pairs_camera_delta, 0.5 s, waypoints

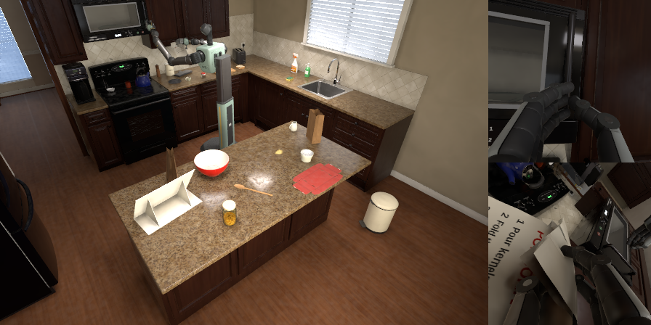R -842 -1510 3546, -100 3 -2, 2 -7 -100, 0, tips 0 -6 142, 23 -4 145, 0 12 151, -23 -6 144. L -1103 -1613 3253, -47 -77 43, 86 -30 41, 0, tips 0 6 145, 23 -3 146, 0 -8 148, -23 -5 146. Base. Camera 2303, 0 -81 -59

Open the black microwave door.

R: position x=+0 y=+0 z=-1 rotation rx=+0.1 ry=+0.0 rz=-0.1 grip=+1 thumb thumb_x=+0 thumb_y=+7 thumb_z=-3 index index_x=+0 index_y=-2 index_z=-1 middle middle_x=+0 middle_y=-18 middle_z=-8 ring ring_x=+0 ring_y=-1 ring_z=-1 | L: position x=+0 y=+1 z=-1 rotation rx=+0.1 ry=+0.0 rz=+0.0 grip=+32 thumb thumb_x=+0 thumb_y=+25 thumb_z=-1 index index_x=+0 index_y=-22 index_z=+0 middle middle_x=+0 middle_y=-16 middle_z=-1 ring ring_x=+0 ring_y=-24 ring_z=+0 | base forward=+0 left=+0 turn_left=+0.0
